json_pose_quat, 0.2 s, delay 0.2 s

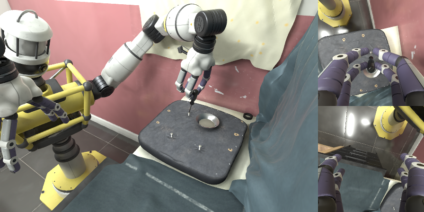R 479 -82 218, 0 0 -100, -58 81 0, 202, tips 29 -117 235, 29 116 235, -29 116 235, -29 -116 235. L 632 575 235, -25 12 -96, -7 99 14, 11, tips 29 19 235, 29 -18 235, -29 -22 235, -29 24 235. Camera 1106 -32 672, -62 53 -58, 65 76 0
{"right": {"position": [0.479, -0.082, 0.218], "rotation": [0.000, -0.306, 0.952, 0.000], "gripper": 0.202, "thumb": [0.029, -0.117, 0.235], "index": [0.029, 0.116, 0.235], "middle": [-0.029, 0.116, 0.235], "ring": [-0.029, -0.116, 0.235]}, "left": {"position": [0.632, 0.575, 0.235], "rotation": [0.123, 0.042, -0.990, -0.063], "gripper": 0.011, "thumb": [0.029, 0.019, 0.235], "index": [0.029, -0.018, 0.235], "middle": [-0.029, -0.022, 0.235], "ring": [-0.029, 0.024, 0.235]}}

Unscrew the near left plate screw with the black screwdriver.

{"right": {"position": [0.479, -0.083, 0.218]}, "left": {"position": [0.639, 0.594, 0.235], "rotation": [0.138, -0.311, -0.940, -0.031], "gripper": 0.012, "thumb": [0.029, 0.019, 0.234], "middle": [-0.029, 0.026, 0.209], "ring": [-0.029, -0.026, 0.209]}}
